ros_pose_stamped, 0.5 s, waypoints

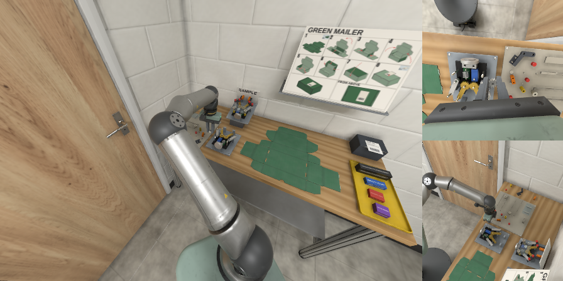R 602 -101 99, 0 0 -100, 64 77 0, 17. Base. Head -21 44. Camera 9 121 627, 67 -26 -69, -36 -93 0
pose: {position: {x: 0.6019, y: -0.1009, z: 0.0995}, orientation: {x: 0.340, y: 0.941, z: 0.001, w: 0.000}}
gripper: {position: 0.0166}
base: {forward: 0.0000, left: 0.0000, turn_left: 0.000}
head: {pan: -0.365, tilt: 0.766}

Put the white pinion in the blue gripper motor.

pose: {position: {x: 0.5734, y: -0.1523, z: 0.0665}, orientation: {x: 0.340, y: 0.941, z: -0.001, w: 0.000}}
gripper: {position: 0.0000}
head: {pan: -0.362, tilt: 0.765}
